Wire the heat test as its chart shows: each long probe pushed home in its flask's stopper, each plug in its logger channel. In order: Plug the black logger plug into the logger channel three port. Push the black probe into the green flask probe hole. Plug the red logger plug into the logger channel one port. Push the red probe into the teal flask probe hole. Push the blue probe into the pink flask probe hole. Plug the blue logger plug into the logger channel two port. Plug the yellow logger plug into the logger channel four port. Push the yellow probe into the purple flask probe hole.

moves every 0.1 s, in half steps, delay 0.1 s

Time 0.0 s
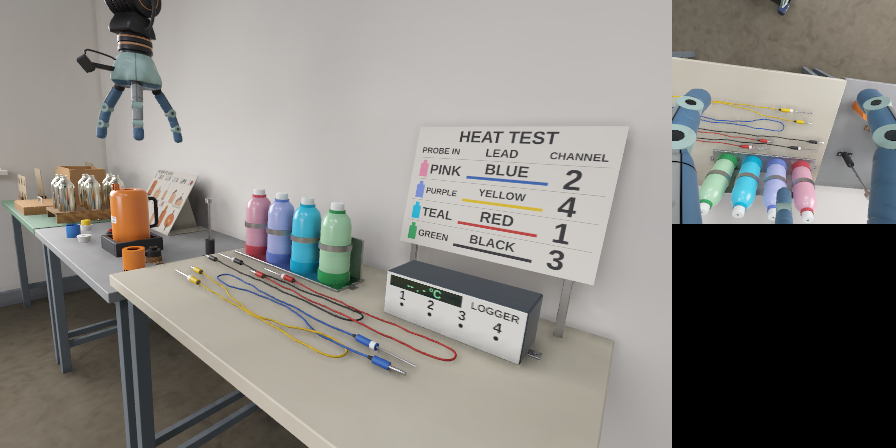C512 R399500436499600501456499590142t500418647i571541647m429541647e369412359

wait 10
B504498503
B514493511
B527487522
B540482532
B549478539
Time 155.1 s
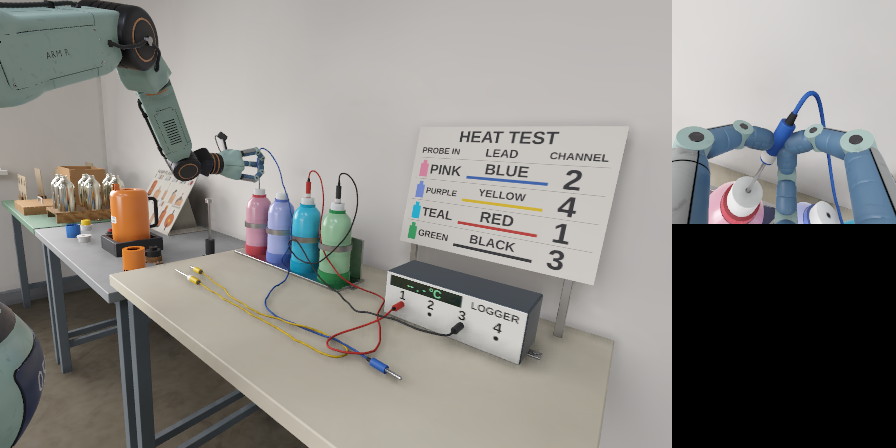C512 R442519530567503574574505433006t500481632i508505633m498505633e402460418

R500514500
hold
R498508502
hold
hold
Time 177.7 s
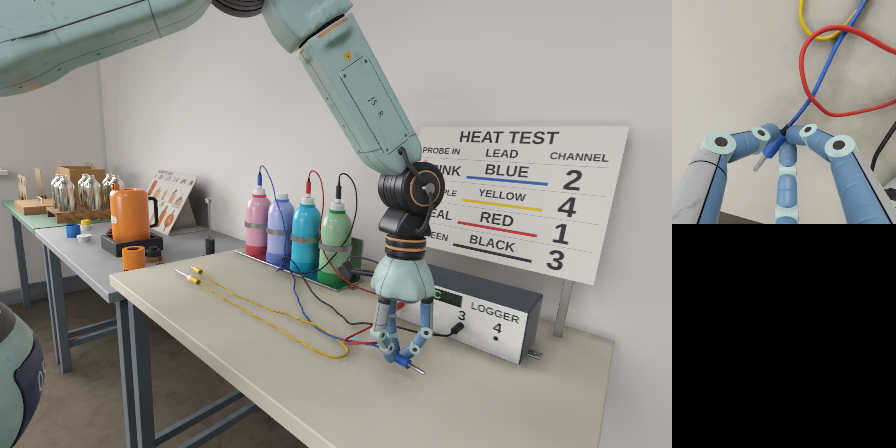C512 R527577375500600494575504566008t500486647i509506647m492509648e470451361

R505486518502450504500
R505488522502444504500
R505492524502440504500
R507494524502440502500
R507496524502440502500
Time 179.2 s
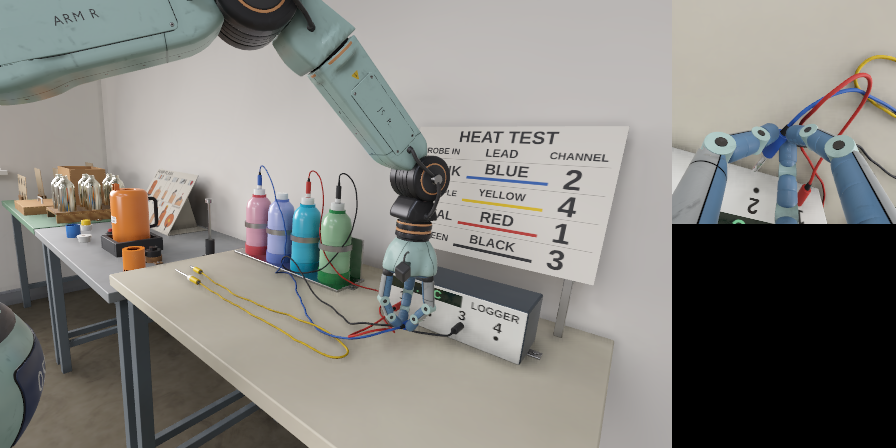C512 R534575396499600499433500574008t500486647i509506647m492509648e471459369

R517516525502476500500
R513514519502486500500
R509510512
R506506506
hold
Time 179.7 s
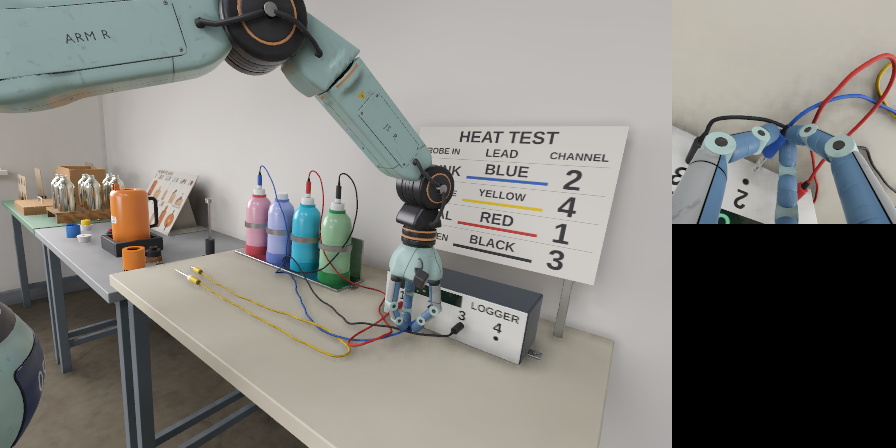C512 R537579402499600500422499562008t500486647i509506647m492509648e473466371

hold
hold
R504498504500498500500
R508498508
R510498510498498500500
R511500513
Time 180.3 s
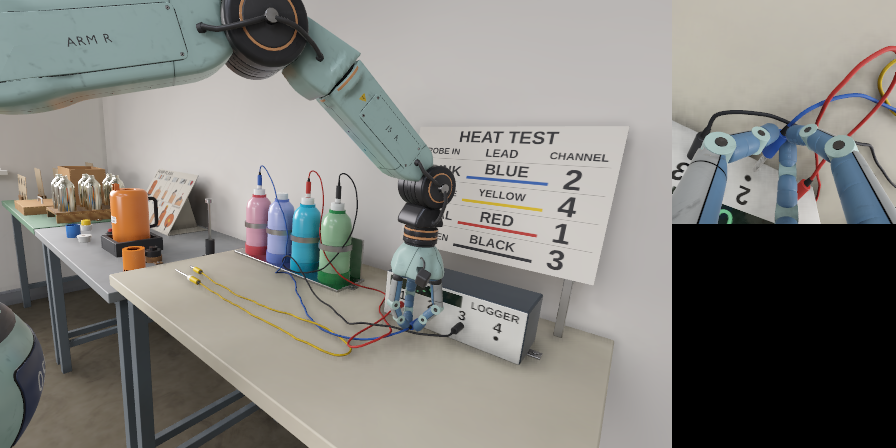C512 R539579403499600500421500562008t500486647i509506647m492509648e473468372

R513500513
R513500513
R511500513
R510500510500498498500
R508500508504490496500
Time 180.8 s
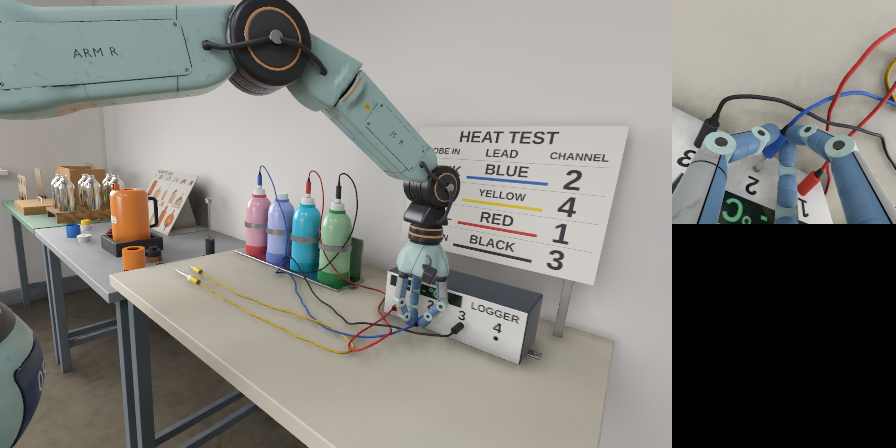C512 R542579406499600499421500561008t500486647i509506647m492509648e474473373

R508502508510482492500
R508500506510480492500
R506500504510480492500
R506502504508484494500t500495502i497494497
R508502504506488496500t500491504m500496499
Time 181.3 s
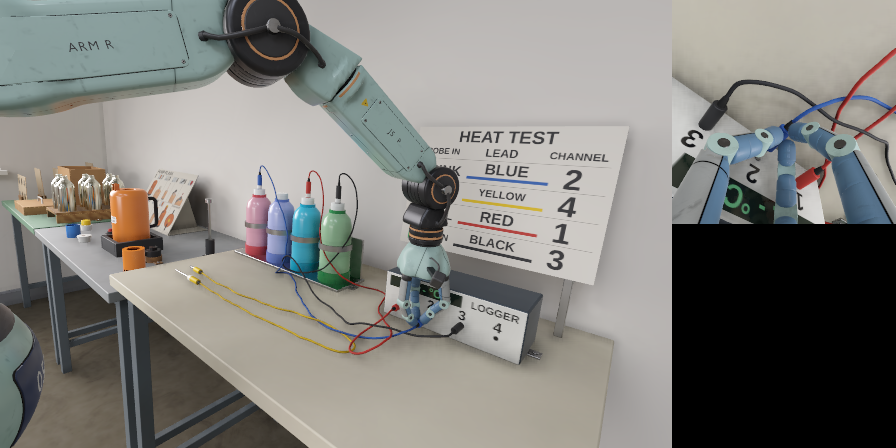C512 R544579408505600507412501548007t500490645i512507649m493507647e474470372

R506502506504492496500t500488505i495494497m501497499
Rt500489504i493494496m501499499
Rt500497501i492495496
Rt500505498i495495497m500497498
Rt500506498i496496498m500498499
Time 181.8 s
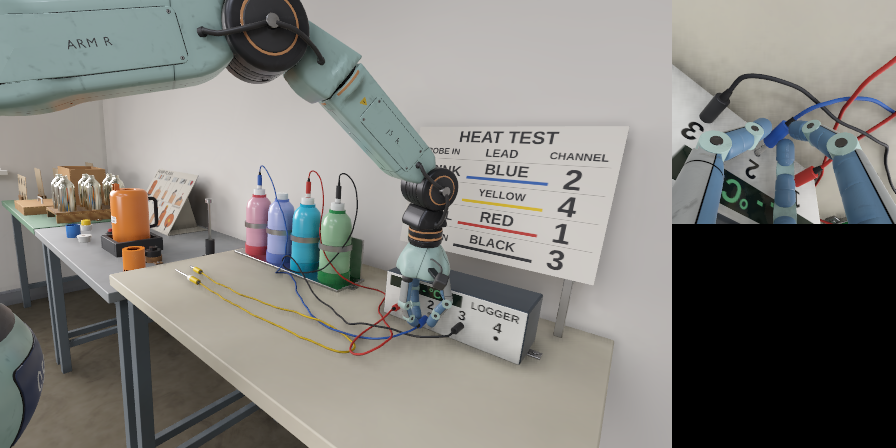C512 R544579408506599509410501544014t500478650i514506649m494505646e474469372

R502500500500500500500t500501500i499499500m500499500
R500500500t500494502i501501500m499501501
R498502500502498498500t500492502i503502500m497502501
R496506500506496496500t500496501m497502500
R492512498512494497500t500501499
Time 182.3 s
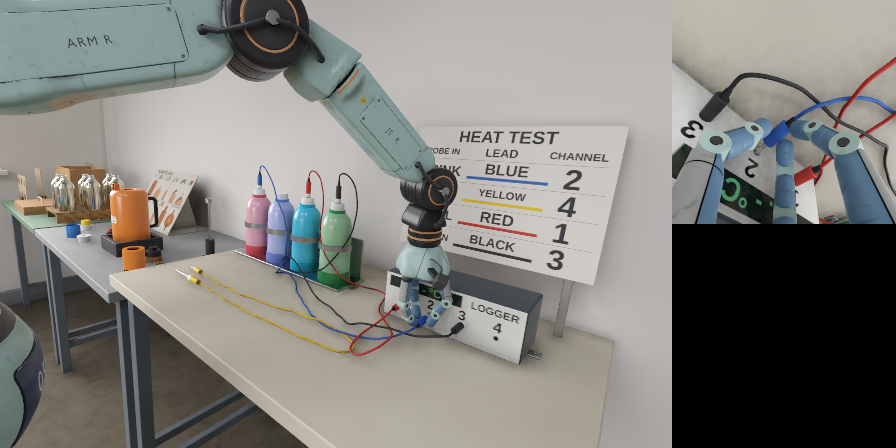C512 R544579409507599511410502543018t500476650i515507648m492506646e474468372

R490516494518490495500t500499494i503502495m495503496
R492516492522488493500t500498491i504503493m493503495
R492516492522488491500t500496488i508506491m488506493
R494512492516492495500t500497488i509506490m488506492
R496506494508496496500t500499491i505504492m492504493
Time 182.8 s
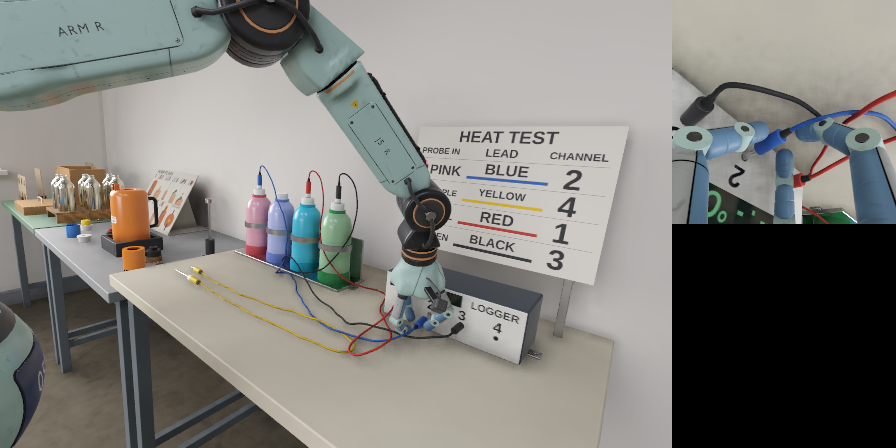C512 R541583407511595528406500535029t500475639i520511640m483510640e474465367

Rt500502494i503502493m496502495
Rt500502498
Rt500500499i501500497
Rt500498501i500499499m500500499
R500502498t500499501i499499501
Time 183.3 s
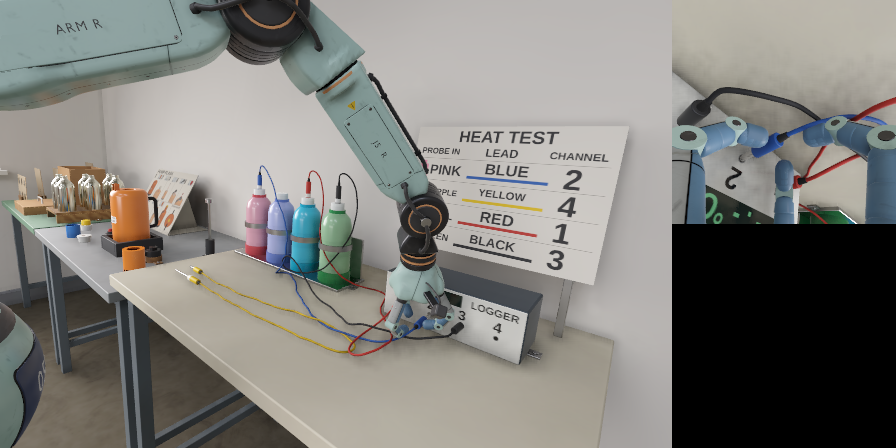C512 R541583407512595530406501534036t500475632i523514631m478513634e475464366

R496510490496500504500
R493516484492500506500
R493512488
hold
hold
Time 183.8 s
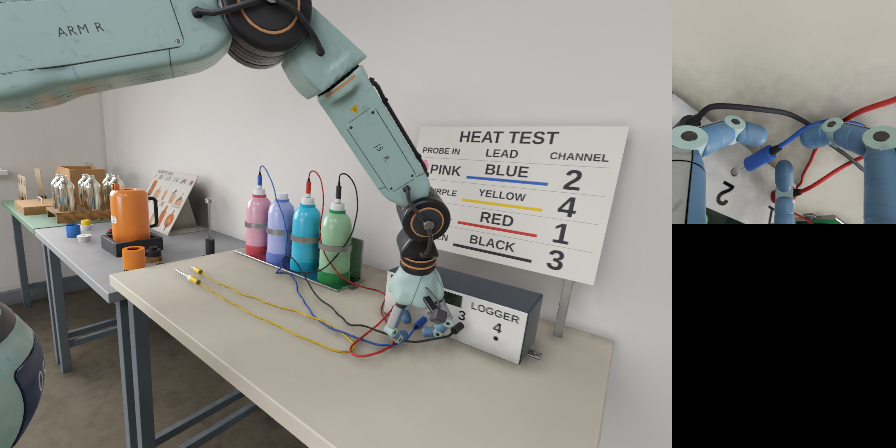C512 R540585404509596527406500534034t500475633i521513632m478513633e475465366

Ri503500502
Rt500506500i497497502m505497500
R500500498498500500500t500512500i491494501m511494500
R502500496t500512500i490494500m511494500
R502500498t500501498i496498497m503498498
Rt500506495i488493491m510494492
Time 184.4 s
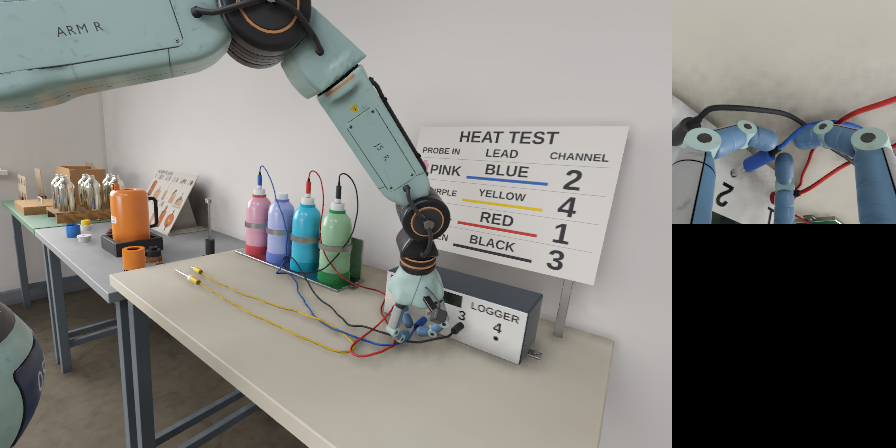C512 R540585404509596526406500534015t500486633i514509634m487508633e475465366

Rt500500499i496497498m503498498
R502500502t500508496i488492493m512493493
R504500502502498500500t500511493i486491489m513492490
R504500504t500509494i488492490m511493492
R504498506504500498500t500505498i493496496m505496497
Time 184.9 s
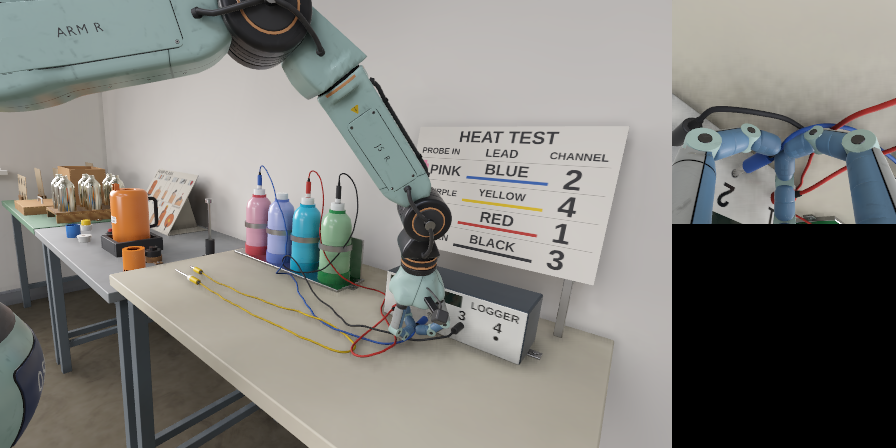C512 R541585404509596526406500534001t500489629i507504628m495504628e475466366

R506494508506500498500i494496497
R508492508504500498500t500506498i493496497m506495497
R508494510504500498500t500505498i494496497m504496497
R507494512t500502500i497498500m501497500
R509496512i498498500m500497500
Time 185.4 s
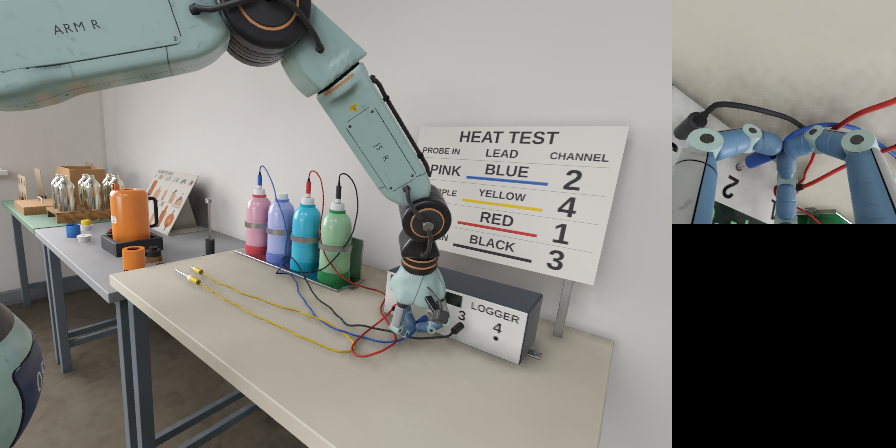C512 R541584405510595530406499534002t500489631i507505630m496505629e475465365

R511496513
R509500512i497498498
R509500512i497498498
R511500515t500501500i497498499m499498500
R513500517i498498499m498498501
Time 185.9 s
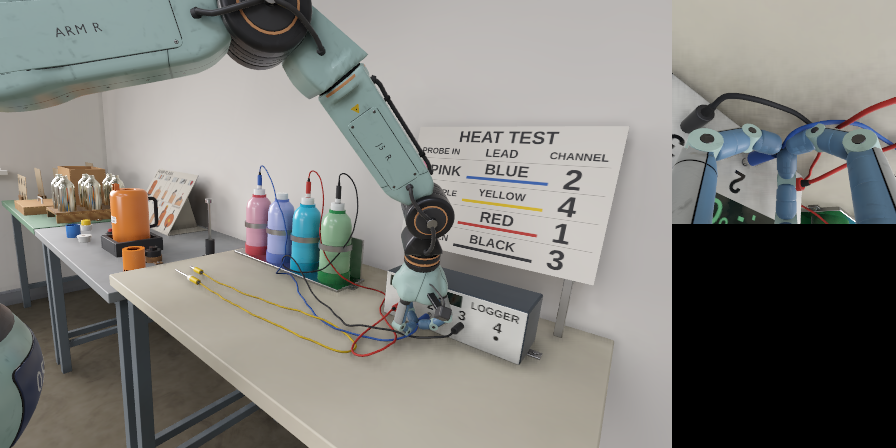C512 R542583406510595530406499534004t500489631i509506632m496506630e475466366

R515500519
R515500519t500500501i498499500
R515500521t500499501m498498502
R515502519i498499500
R515502519
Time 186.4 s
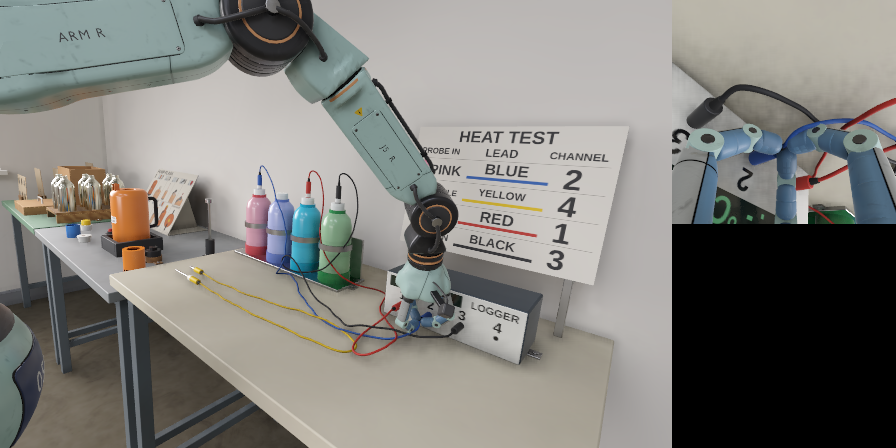C512 R544583409510595530406499534005t500489632i510507633m494506631e476468366

R513502517i499498499m498499501
R513500517
R513500517
hold
hold
R504500506t500497502i500498500m497499501
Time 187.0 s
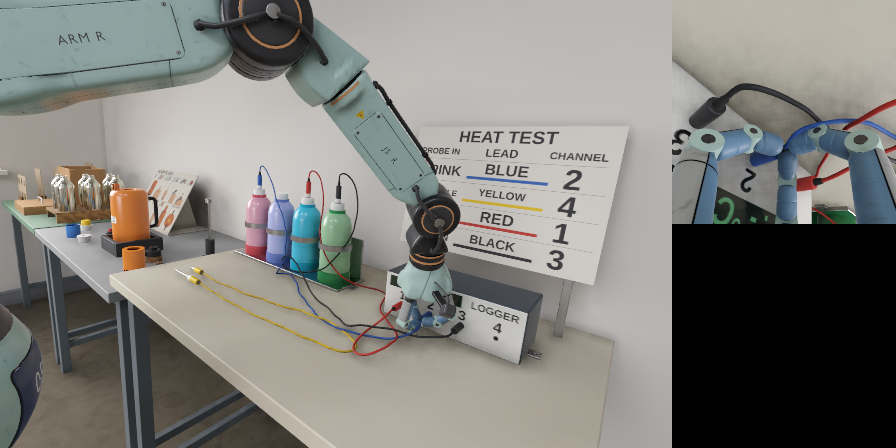C512 R545583409510595530406499534005t500490631i510507632m494507631e476469367

R498500496498498500500t500493502i504501500m492501502
R494500492498500502500t500488501i509504500m487504501
R492496490t500488502i511505500m487505501
R491484488t500492500i511504500m490505500
R486472491500498500500i509503501m495503500
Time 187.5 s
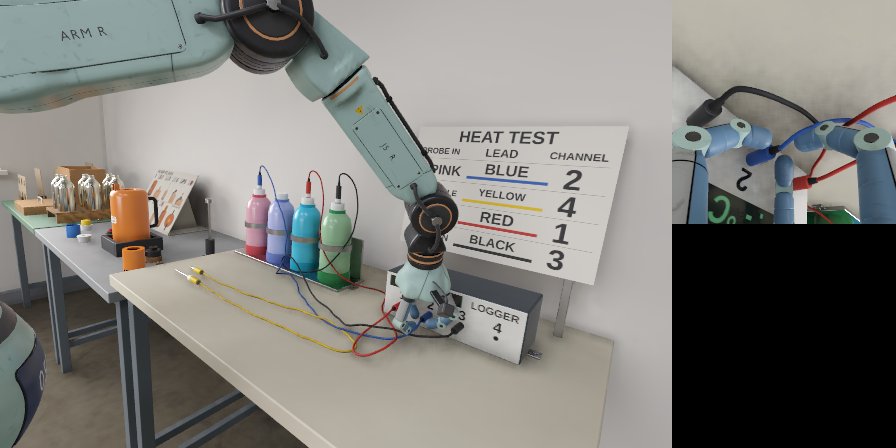C512 R544582407510595530406499534026t500478633i517511632m482510632e476467366

R472460503498494502500i507502500
R453454518496492504500i502500500
R424454537494486508500i499499500
R400460552490478510500i497499500
R387466561490474510500
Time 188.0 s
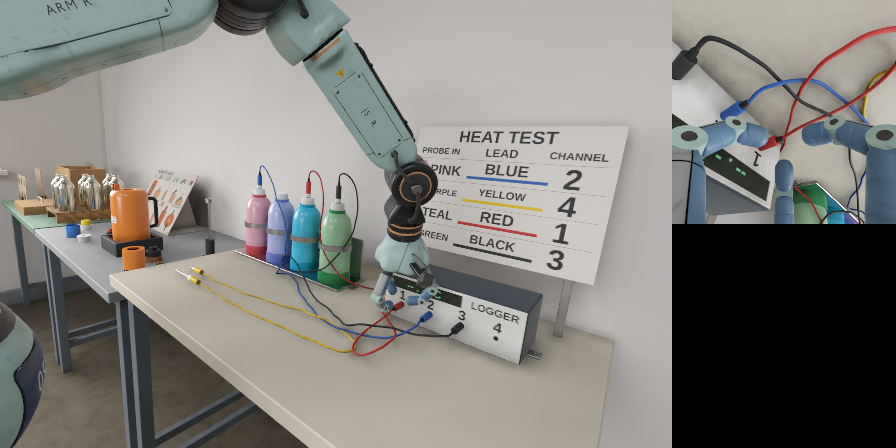C512 R530572412504596527404497526034t500476632i523512632m479512632e469455368

R385474565490472508500
R387482563490472506500
R385484565490470506500
R385486565492470504500
R385490565492468504500
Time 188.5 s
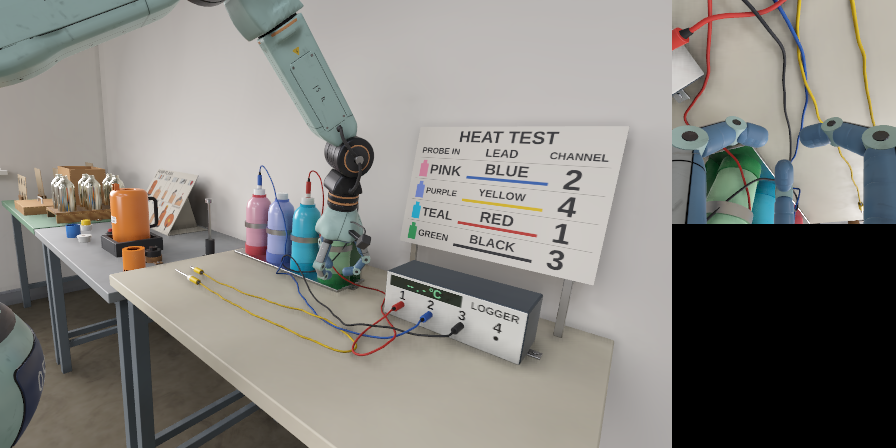C512 R499566428494598517400494501033t500476632i521512632m479512632e455444378

R385492565492466502500
R387494565494466502500
R387496567494468500500
R385500565494466498500
R385502565496466498500
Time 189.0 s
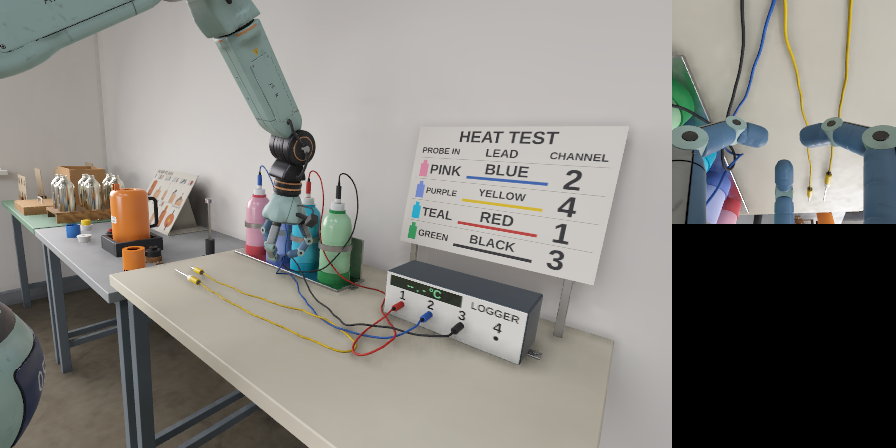C512 R467564446491599508405493470033t500476632i521512632m479512632e441440389

R387502565498466498500
R385504565500466496500
R385508565502466494500
R387512565502466494500
R389516563502468494500
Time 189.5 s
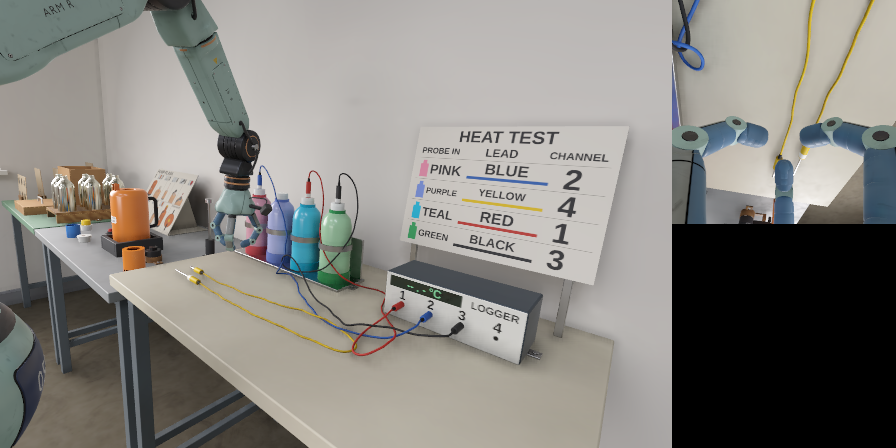C512 R436566463493600504419497442033t500476632i521512632m479512632e425441400

R400522556504472494500
R418524547504478496500
R439526533504484498500
R457528524504488498500
R475524515
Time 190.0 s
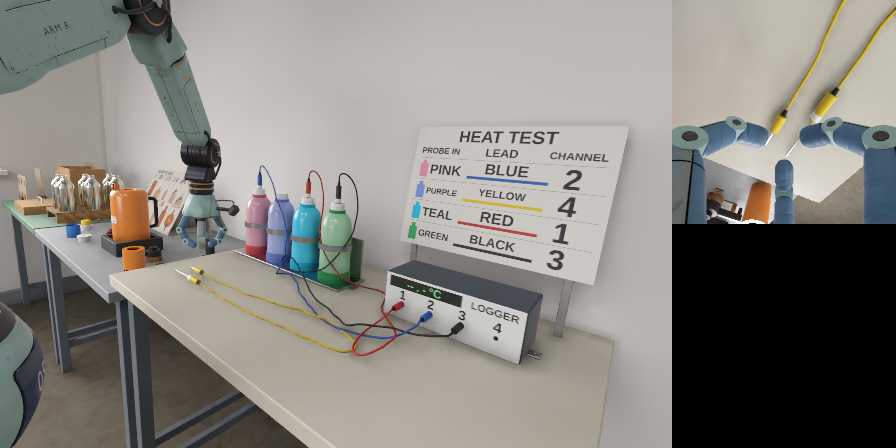C512 R413572475497600505433502425033t500476632i521512632m479512632e412448410

R490520508502498500500
R498512500
hold
hold
hold
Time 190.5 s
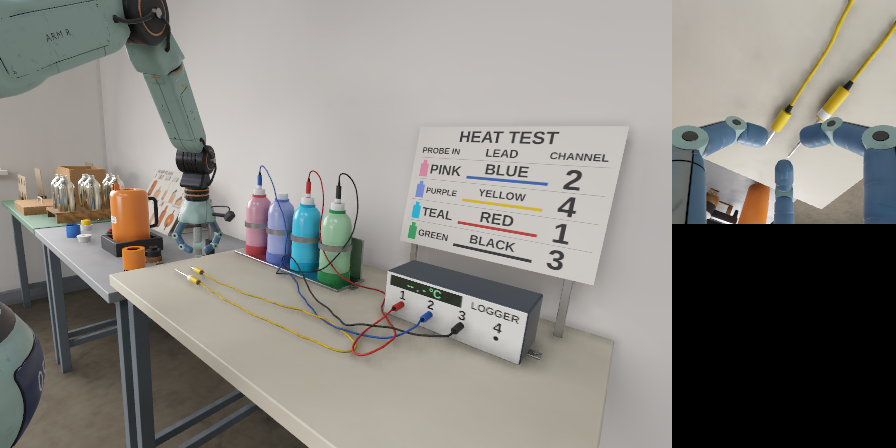C512 R411575477497600506435503424033t500476632i521512632m479512632e410451412

Rt500502503i492496503m508495503
hold
Ri492495503
Rt500500502i492495502m508495502
Ri492495501m508495501
Ri492495501m508495501
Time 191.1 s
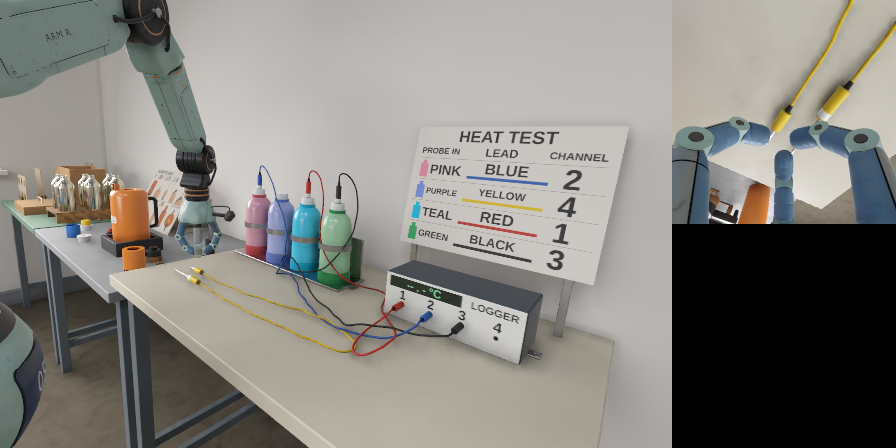C512 R411575477497600506435503424018t500477636i512507636m488507636e410451412

Rt500499502i492495501m508495501
Ri493496501m507496501
Ri496498502m505498502
Rt500499501i498500503m502500503
Rt500499501i500501503m501502503
Rt500499502i501502504m499502504
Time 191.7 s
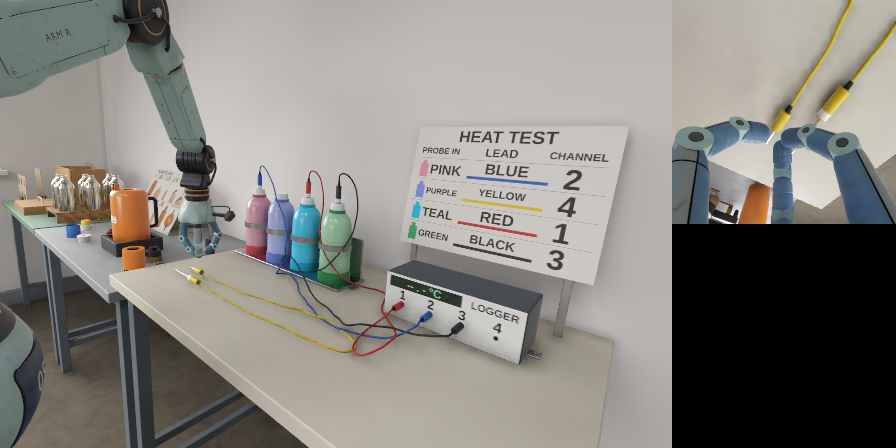C512 R411575477497600506435503424010t500476639i507502642m493502642e410451412

Rt500500501i499501501m501501501
R498504498t500498502i499501501m500501501
R498510496t500495504i500501502m499501502
R498516494
R496522490t500496503i501501501
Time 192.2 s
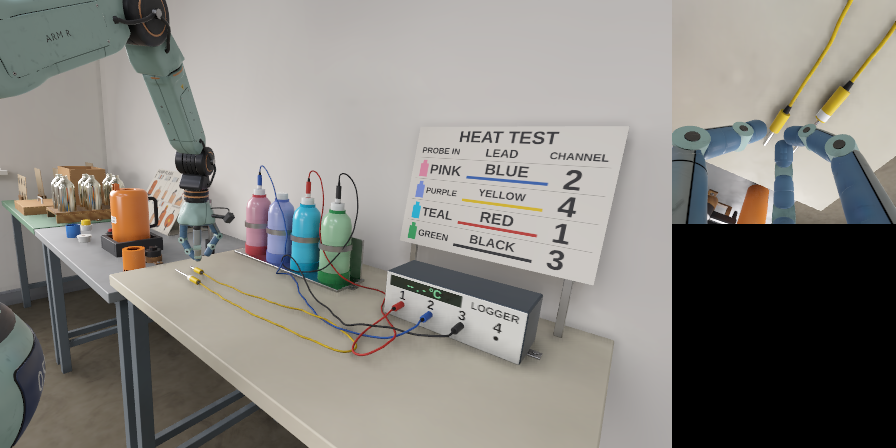C512 R411577476497600507435503424015t500472643i508505646m492504646e410451412

R496530490502498500500t500495503
R498532494
R500528496
R500522498
R500516500
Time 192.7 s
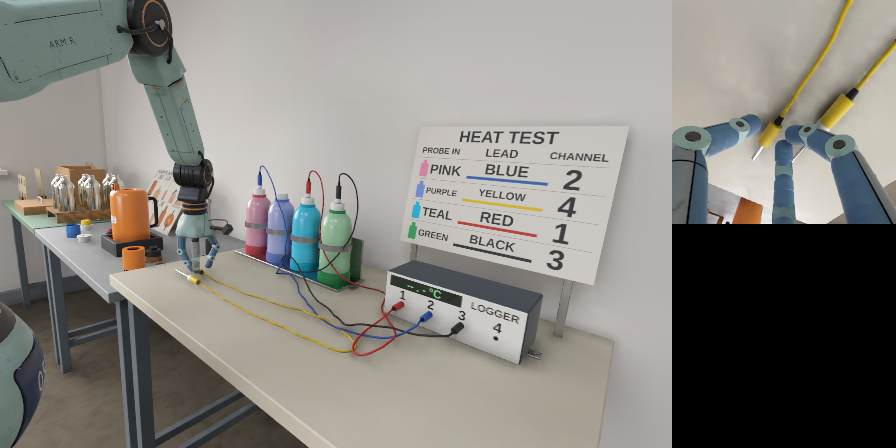C512 R410584474497600507435504424020t500466646i508505646m491505647e410454414

R500510500
R500504500
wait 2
Rt500503502i498499500m502499500
hold
Rt500503502
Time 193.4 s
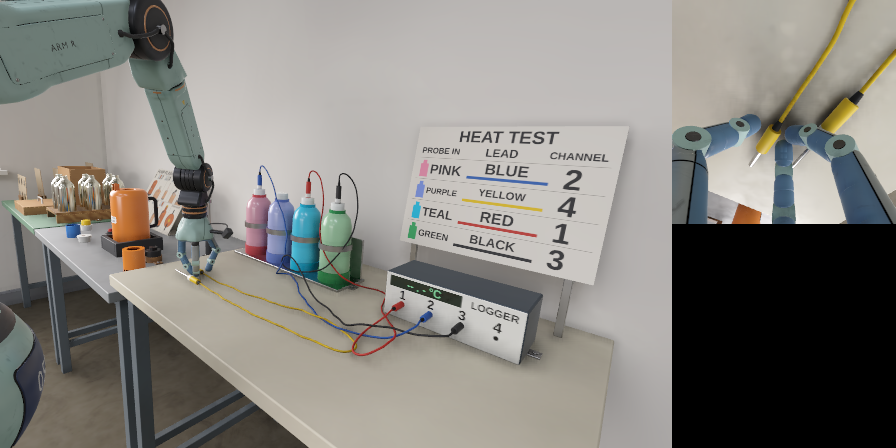C512 R410586474497600507435504424019t500467647i508505646m492505647e410456415

Rt500505501
Rt500506501
Rt500507500
Rt500508499
Rt500509498
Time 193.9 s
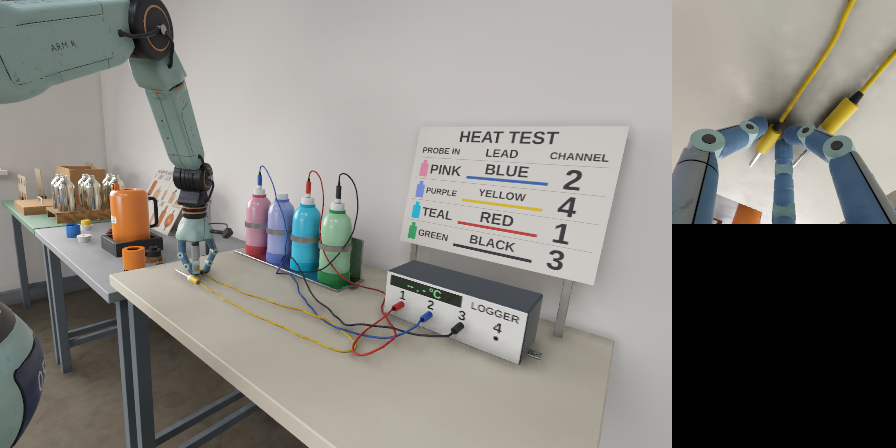C512 R410586474497600507435504424013t500474649i507504647m493504647e410456415

Rt500509498
Rt500509498m501499499
Rt500509497i499498500m502498498
Rt500510497i499497500m502496498
Rt500512495i499495499m503494497
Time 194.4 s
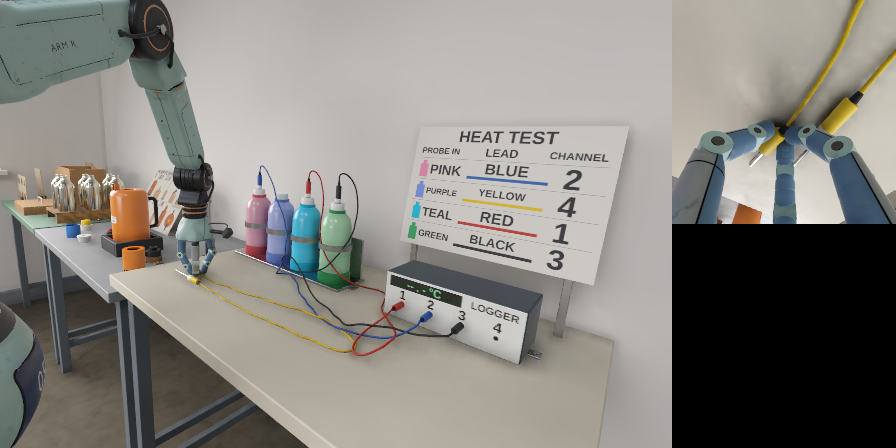C512 R410586474497600507435504424009t500482648i507506647m492506647e410456415

Rt500512495i498494498m503492497
R500498500t500514493i498492497m504491496
R500494500
R500486500
R498480500
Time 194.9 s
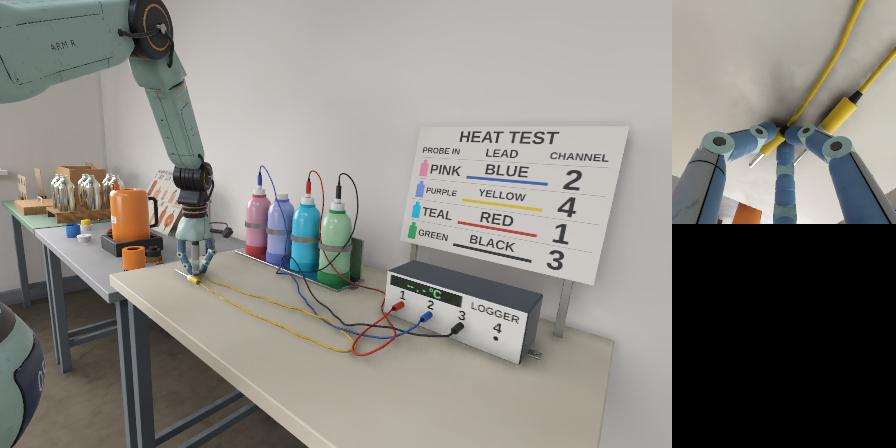C512 R410585474497600507435504424008t500483648i507505647m492506647e410455415

R498474500t500504499i499498499
R500472500t500507498i499497498
R502474500t500510496i499495498
R500482500t500513494i498494497m503493497
R500490500t500514493i498493497m503494497
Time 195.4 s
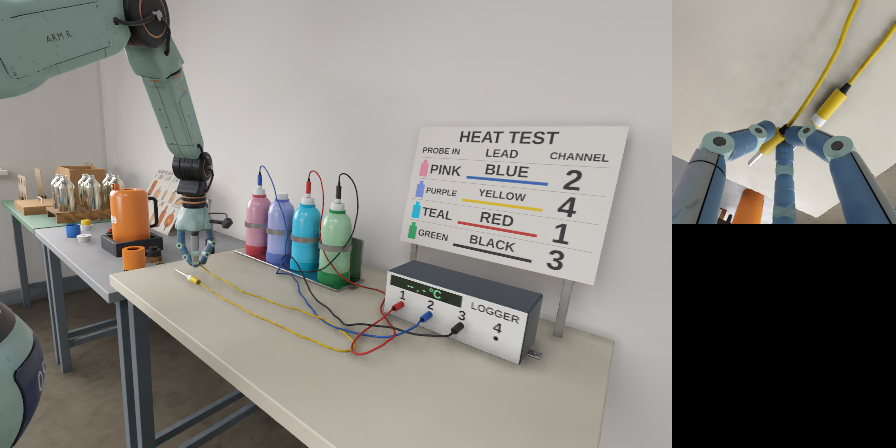C512 R410579474497600507435504424009t500482649i507505647m492505647e410451412

Ri497492497
hold
hold
hold
R506486494498504500500
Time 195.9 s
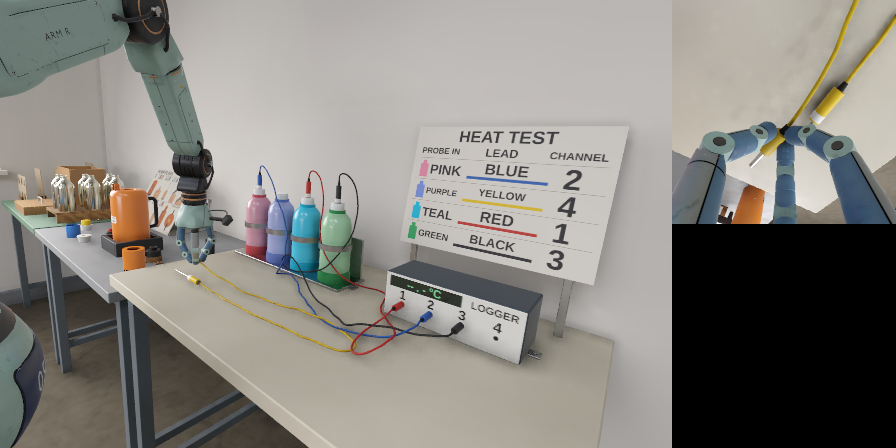C512 R410577474497600507435504424008t500483648i508505647m492507647e410450412

R519470483498506500500
R538464466496510502500
R554468448494514502500
R573474433492520504500
R585478422492526504500
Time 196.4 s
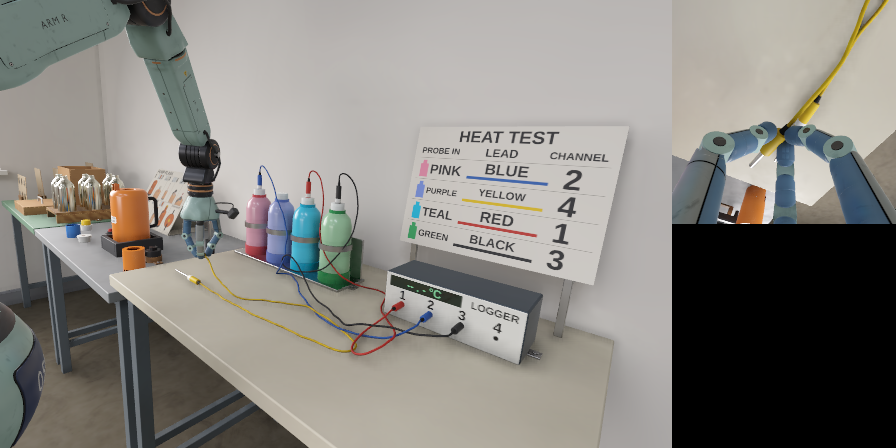C512 R418571467497600505430501429008t500483648i507505647m492507647e414444406

R592482416490530502500
R594486414490530502500
R596490416492530502500
R596494418494532502500
R596496418494534502500
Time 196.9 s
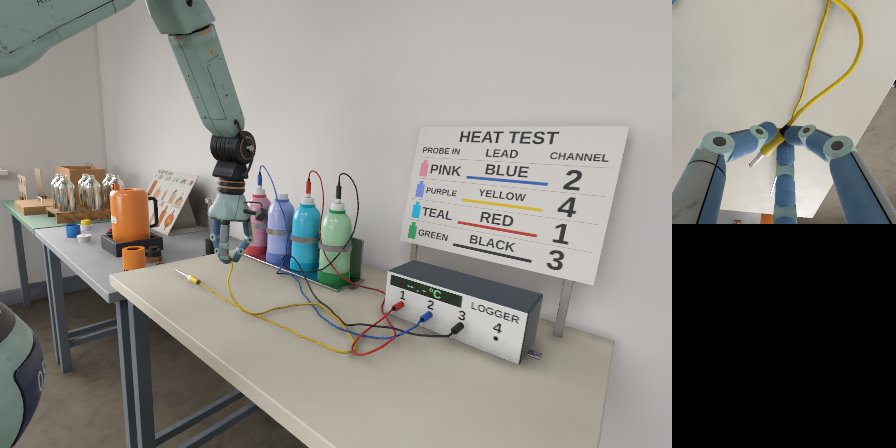C512 R442566445494600499414495450008t500483648i507505647m492507647e427436395

R596496418494534502500
R596498418494534500500
R598500420496536500500
R597502422496536498500
R597504422496534498500
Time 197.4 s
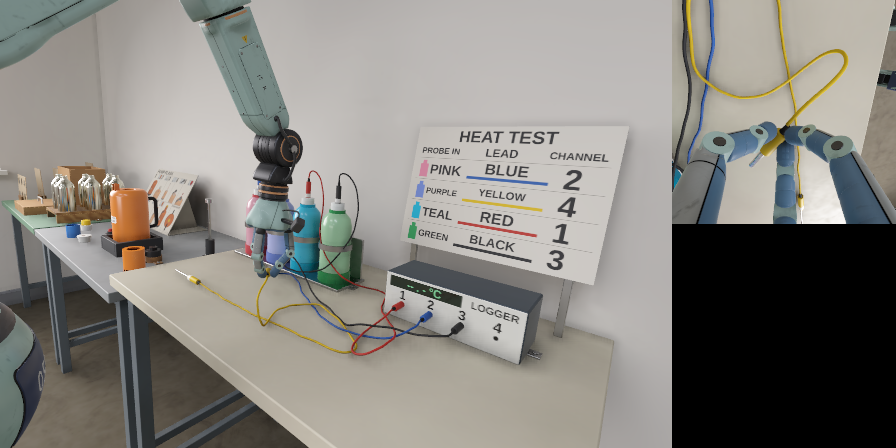C512 R469566423492600498402492480008t500483648i507505647m492507647e440434384

R599504422498534498500
R601506424500534496500
R601506426500532496500
R603506428500532496500
R605510428500532496500
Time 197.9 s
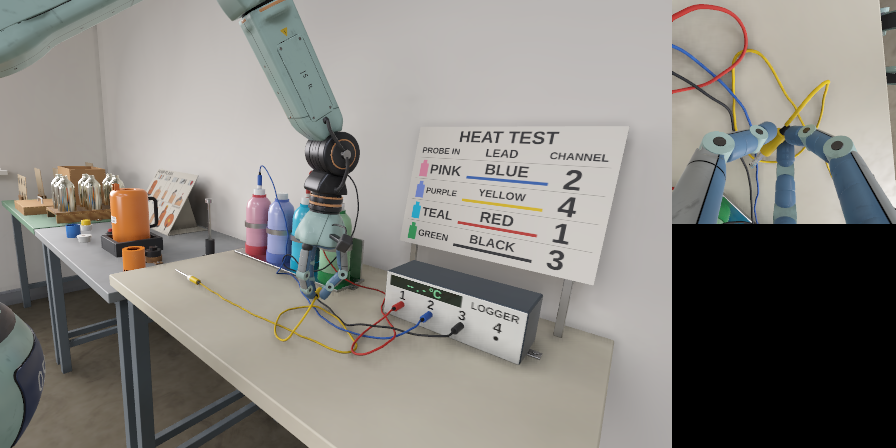C512 R496567403493600499401493512008t500483648i507505647m492507647e453438373

R605512430500530494500
R605512434500528494500
R609514439500526492500
R610518445502526492500
R610520453502524492500
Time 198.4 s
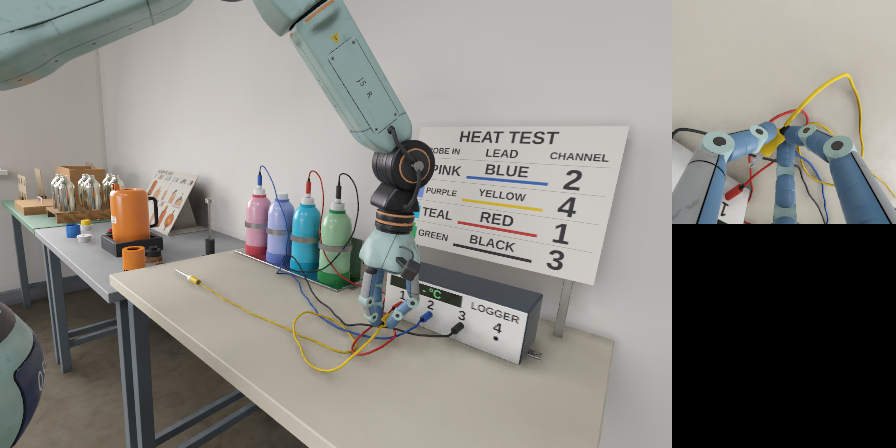C512 R525570385497600502408496539008t500483648i507505647m492507647e467448363

R610522465502520494500
R603524480502516494500
R586524496502512494500
R566522509500508496500
R547518516500504496500
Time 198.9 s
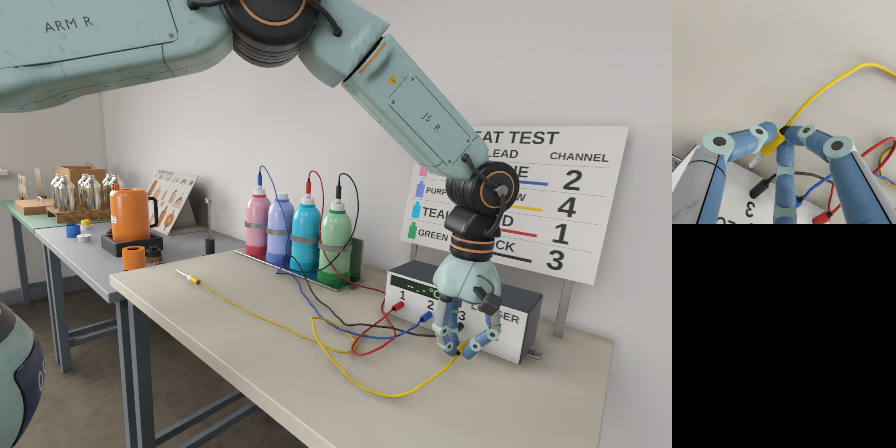C512 R553576377501600505416498554008t500483648i507505647m492507647e479468357

R531512517
R519508515
R512506511
hold
R502500502
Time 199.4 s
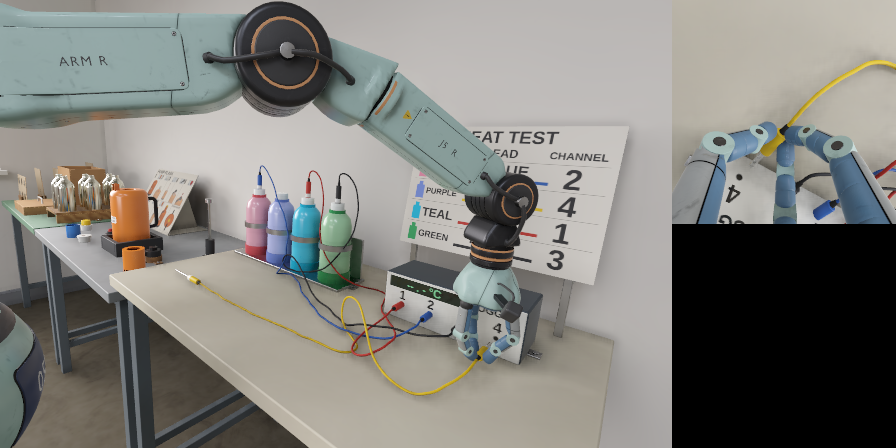C512 R561579381502600504417499556008t500483648i508505647m492507647e483481358

hold
hold
R504500506500502500500
R510498510
R511500515500502500500
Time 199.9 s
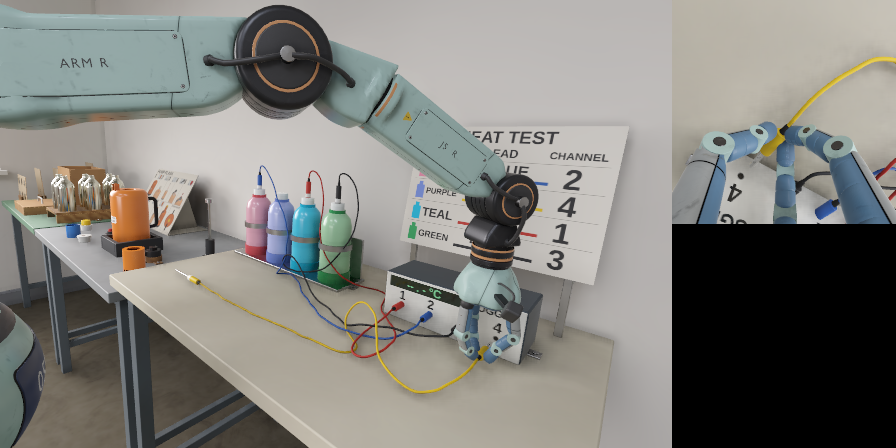C512 R562579381503600505417500556008t500483648i508505647m492507647e483482358

R513500515
R513500515
R513500515
R511500513
R510500510
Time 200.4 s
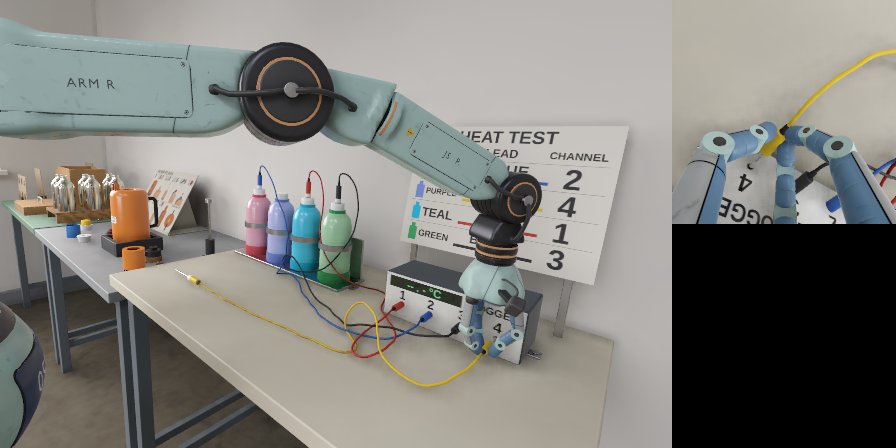C512 R565579385503600505418500557008t500483648i508505647m492507647e483491359

R508500508500498498500
R508502508500494498500
R508500506504488496500
R508502506506482494500
R508498506506482494500
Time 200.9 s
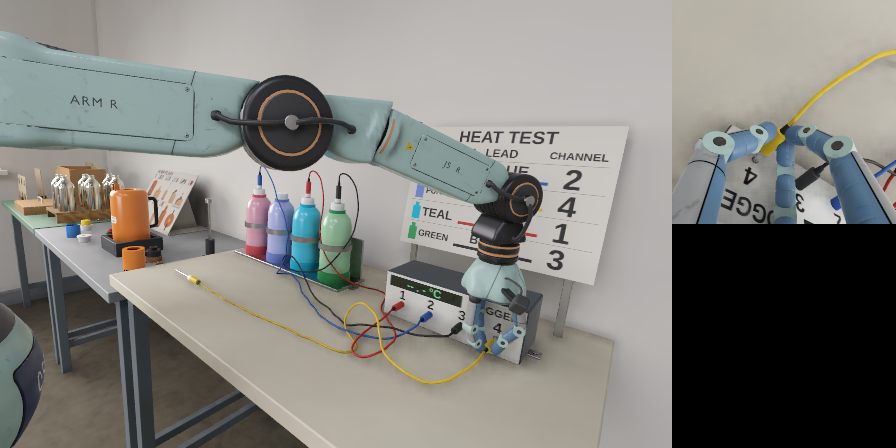C512 R567579387504600506415500553008t500484648i508505647m492506647e484497359

R506500506506484496500i497493497m502494498
Ri498493497m502495498
Rm502496498
hold
Ri498492498m502497499
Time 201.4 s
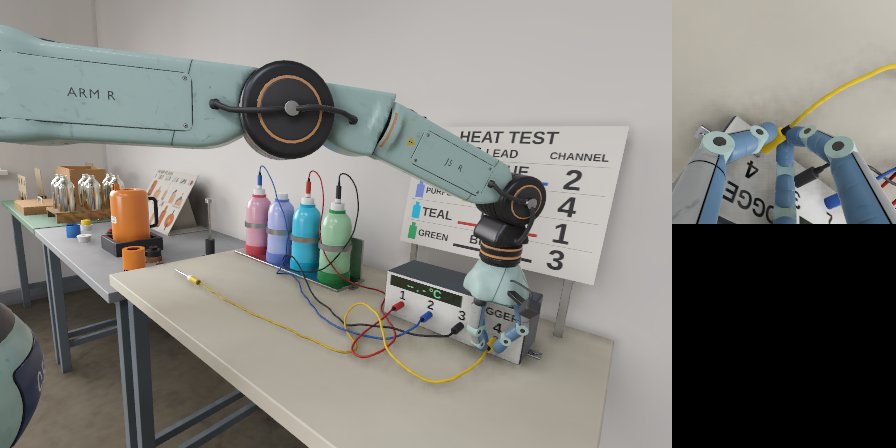C512 R568579388506599510410501544008t500484647i507507647m492506647e484494359

Rt500506492i506499493m493501493
R500500502t500490484i521509482m481509480
R498500502500500500500t500482481i525510480m478510478
R498502502502500498500t500477486i525512485m480510486
R498500508506500496500t500493497i506503498m481507495
